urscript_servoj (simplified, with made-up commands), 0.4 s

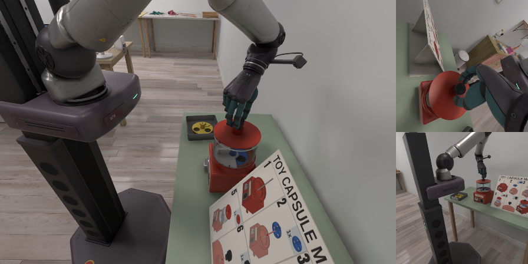R joints 12 59 57 88 124 -101 -4, 482 95 979, 0 0 -100, -46 -89 1, 42, tips 15 19 124, 24 75 125, 6 75 125, -10 40 66, -22 39 60. Torso joints 744. Base. Camera 454 -388 1293, -15 77 -61, 98 22 3
servoj([0.2108, 1.0248, 1.0003, 1.5363, 2.1602, -1.7596, -0.0757])
rq_move(144)
set_thumb([0.015, 0.019, 0.124])
set_index([0.024, 0.075, 0.125])
set_middle([0.006, 0.075, 0.125])
set_ring([-0.010, 0.040, 0.066])
set_little([-0.022, 0.039, 0.060])
set_torso([0.744])
set_base([0.000, 0.000, 0.0000])

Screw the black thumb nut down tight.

servoj([0.2112, 1.0247, 1.0012, 1.5379, 2.1606, -1.7595, -0.0740])
rq_move(170)
set_thumb([0.015, 0.024, 0.124])
set_index([0.024, 0.070, 0.125])
set_middle([0.006, 0.069, 0.125])
set_ring([-0.010, 0.041, 0.065])
